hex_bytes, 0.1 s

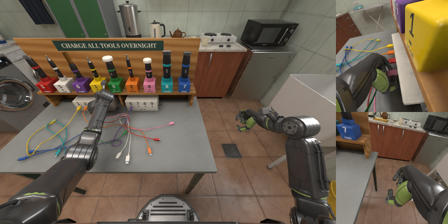R 338 442 345, -43 89 17, 28 -5 96, 17, tips 17 25 107, 17 69 107, 6 44 74, -10 40 66, -21 39 60. L -448 523 530, -13 90 42, 98 4 21, 7, tips 17 -30 107, 18 -61 108, 7 -43 74, -10 -41 66, -21 -39 60. Base. Head 0 46. Camera 556, 0 72 69, 100 0 0

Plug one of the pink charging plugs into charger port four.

804800801800800800D1D800800800800800800800800800800800800800800800800800800800800800EC27FF7E87F38037CF7F2800800800800800800800800800800800800800800
